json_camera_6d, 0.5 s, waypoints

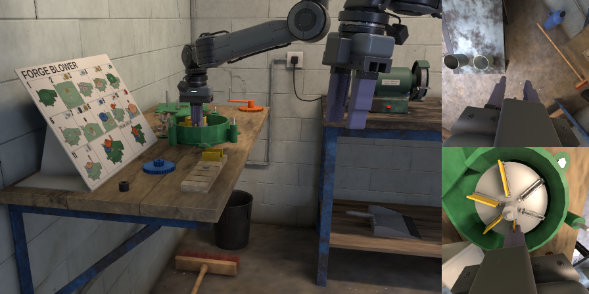R -74 -69 1328, 0 96 29, 98 5 -19, 2. L 188 -45 650, -11 96 24, -38 -26 88, 39. Base. Camera 1217, 0 -96 -29
{"right": {"position": [-0.074, -0.069, 1.328], "rotation": [0.196, -0.283, 0.939, 0.981, 0.054, -0.188], "gripper": 0.002}, "left": {"position": [0.188, -0.045, 0.650], "rotation": [-0.917, -0.004, -0.400, -0.385, -0.263, 0.885], "gripper": 0.039}, "base": [0.000, 0.000, 0.000]}

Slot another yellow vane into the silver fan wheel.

{"right": {"position": [-0.074, -0.065, 1.329], "rotation": [0.196, -0.282, 0.939, 0.981, 0.055, -0.188], "gripper": 0.017}, "left": {"position": [0.188, -0.044, 0.650], "rotation": [-0.917, -0.004, -0.400, -0.385, -0.263, 0.885], "gripper": 0.039}, "base": [0.000, 0.000, 0.000]}
